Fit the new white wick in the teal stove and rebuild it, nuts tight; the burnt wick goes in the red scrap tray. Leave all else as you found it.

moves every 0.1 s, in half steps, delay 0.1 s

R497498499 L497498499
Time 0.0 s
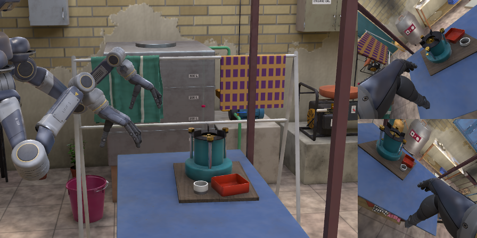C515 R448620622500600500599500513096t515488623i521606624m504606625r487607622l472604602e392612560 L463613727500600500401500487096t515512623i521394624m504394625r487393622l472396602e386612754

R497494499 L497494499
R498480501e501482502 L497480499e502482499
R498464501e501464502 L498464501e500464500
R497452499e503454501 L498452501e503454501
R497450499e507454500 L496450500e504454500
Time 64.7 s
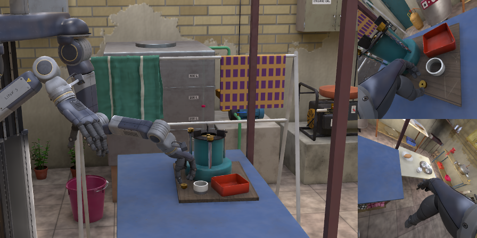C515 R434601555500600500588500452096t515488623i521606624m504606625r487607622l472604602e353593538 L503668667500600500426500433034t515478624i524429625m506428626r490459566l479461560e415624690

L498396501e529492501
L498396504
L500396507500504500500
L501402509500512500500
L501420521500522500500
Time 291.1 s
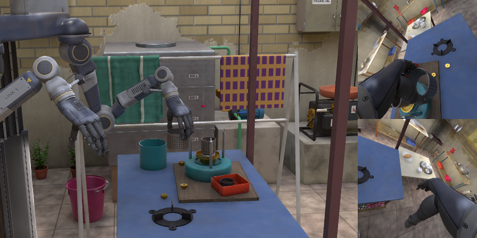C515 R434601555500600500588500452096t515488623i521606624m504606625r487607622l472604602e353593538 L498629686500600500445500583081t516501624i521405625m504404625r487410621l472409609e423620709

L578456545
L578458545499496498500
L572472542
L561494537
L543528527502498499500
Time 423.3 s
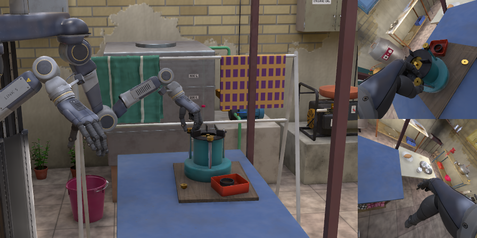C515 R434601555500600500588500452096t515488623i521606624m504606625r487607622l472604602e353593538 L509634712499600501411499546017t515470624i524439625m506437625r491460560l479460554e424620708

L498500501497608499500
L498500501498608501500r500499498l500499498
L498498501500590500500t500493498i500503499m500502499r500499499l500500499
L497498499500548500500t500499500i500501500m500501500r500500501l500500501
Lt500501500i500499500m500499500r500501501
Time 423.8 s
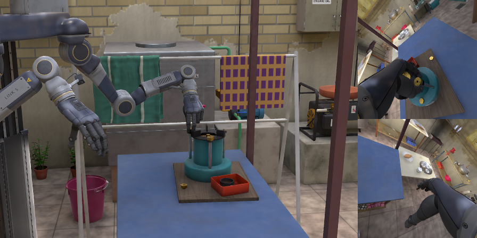C515 R434601555500600500588500452096t515488623i521606624m504606625r487607622l472604602e353593538 L509634713500600500488500599018t515470624i524438625m506436625r490459557l478459552e441606721

Lt500503500i500498500m500498500
Lt500503500i500496500m500496500
Lt500505500i500494500m500495500r500500501
Lt500503500r500500503l501501502
L499500498500494500500i500496500r500500504l501502503
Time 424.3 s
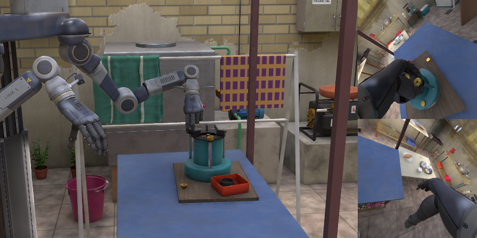C515 R434601555500600500588500452096t515488623i521606624m504606625r487607622l472604602e353593538 L509634712500600500494500600026t515474624i524434625m506432625r490460559l478460553e442605721

L499498498500456500500r500501503l501502503
L497498499501414502500r500500502l500500502
L497498499500394500500r500500502l500500502
L497498499502392499500r500500502
L499500498500392500500r500500502l500500502e437540452
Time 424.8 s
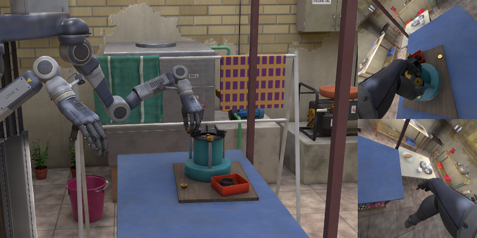C515 R434601555500600500588500452096t515488623i521606624m504606625r487607622l472604602e353593538 L509634712500600500443500582031t515476624i524430625m506430625r490461563l479461557e432614715

L499500498500392500500
L499500498500394500500r500499501
L500500500500394500500r500499501
L500500500500392500500
L500500500500392500500
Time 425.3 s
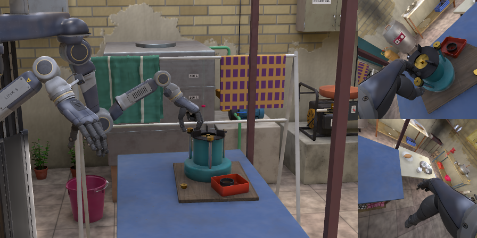C515 R434601555500600500588500452096t515488623i521606624m504606625r487607622l472604602e353593538 L509634712500600500400500494031t515476624i524430625m506430625r490460565l478461559e419622702

L501500502501392502500
L501500502501392502500
L499500503500390500500e570476491
L499498503500398500500t500496500i500504500m500504500
L499498503501438502500t500495500
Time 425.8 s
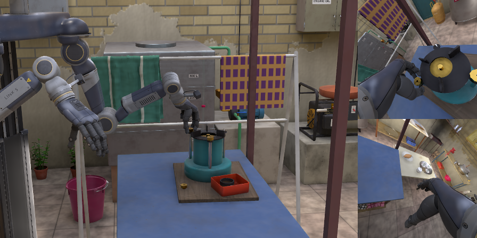C515 R434601555500600500588500452096t515488623i521606624m504606625r487607622l472604602e353593538 L510634712500600499454500411031t515476624i524430625m506430625r490460566l478461559e428620698

L498498501501480502500t500495500i500505500m500505500
Lt500495500i500505500m500505500
Lt500498500i500505500m500505500
Lt500501500i500505500m500499500
L497500499500510500500t500496499i499501500m500502499
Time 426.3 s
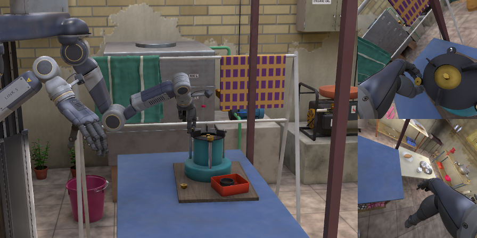C515 R434601555500600500588500452096t515488623i521606624m504606625r487607622l472604602e353593538 L510634712500600500479500402020t515471625i524436626m506435626r490460566l478461559e434617696

L497500499500548500500t500491498i499502499m500504498r500500498l501499499
L497500499498586501500r500500497l501499497
L497500499500604500500t500491497i499504498
L498500497499608498500t499490497i500505498r500500497l501500497
L499500498499608498500t499490497i499506498m500505498r500500497
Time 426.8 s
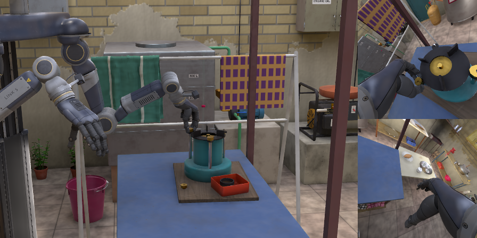C515 R434601555500600500588500452096t515488623i521606624m504606625r487607622l472604602e353593538 L510634712499600500431499427019t516470624i524436625m506436625r490460563l479460557e424621699

L499500498500608500500l500500498
L497500499500608500500r500500497l500500498
L497500499499608498500l500500498e521488541
L497500499499608498500
L497500499500610500500t501489497r499499498l500499498
